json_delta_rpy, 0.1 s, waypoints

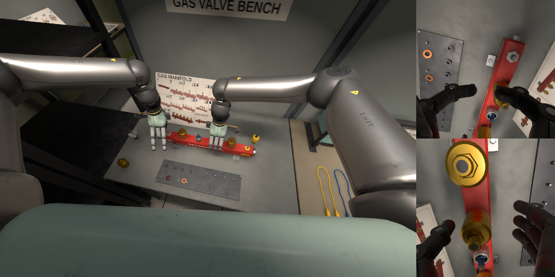R 518 -28 124, -1 1 -100, -99 16 1, 83, tips 0 -54 145, 23 47 147, 0 47 147, -23 47 146. L 519 232 180, 0 -1 -100, 100 0 0, 22, tips 0 21 129, 23 -103 129, 0 -19 131, -23 -99 132. Base. Head 2 57. Camera 125 0 747, 54 3 -84, 4 -100 0

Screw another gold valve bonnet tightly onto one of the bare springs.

{"right": {"position": {"x": 19.7, "y": 10.2, "z": -0.7}, "rotation": {"roll": -0.2, "pitch": 0.0, "yaw": 0.2}, "grip": 0.62, "thumb": {"thumb_x": 0.0, "thumb_y": 4.0, "thumb_z": 0.0}, "index": {"index_x": 0.0, "index_y": 0.2, "index_z": 0.2}, "middle": {"middle_x": 0.0, "middle_y": 0.2, "middle_z": 0.0}, "ring": {"ring_x": 0.0, "ring_y": -0.1, "ring_z": 0.2}}, "left": {"position": {"x": 1.7, "y": 3.7, "z": -2.1}, "rotation": {"roll": -0.1, "pitch": 0.1, "yaw": 0.0}, "grip": 0.18, "thumb": {"thumb_x": 0.0, "thumb_y": 0.0, "thumb_z": 0.1}, "index": {"index_x": 0.0, "index_y": -0.7, "index_z": 0.3}, "middle": {"middle_x": 0.0, "middle_y": -0.1, "middle_z": -0.1}, "ring": {"ring_x": 0.0, "ring_y": -3.9, "ring_z": -3.9}}, "base": {"forward": 0.2, "left": 0.4, "turn_left": 0.0}, "head": {"pan": 0.0, "tilt": -0.3}}
